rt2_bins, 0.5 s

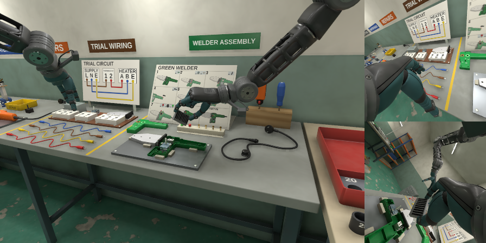R 155 -83 145, 36 61 -70, -18 79 59, 34, tips 15 14 125, 15 80 126, 7 45 63, -10 43 55. L 223 300 195, 5 -14 -99, -97 -25 -1, 96, tips 15 12 123, 21 -106 124, 4 -106 125, -13 -107 122. Base. Camera -571 6 399, 93 -10 -36, -13 -99 -4

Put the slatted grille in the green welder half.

0 121 171 123 98 87 183 206 128 128 128 128 128 128 128 128 128 128 128 128 128 128 128 128 128 128 0 128 128 128 128 128 128 128 128 128 128 128 128 128 128 128
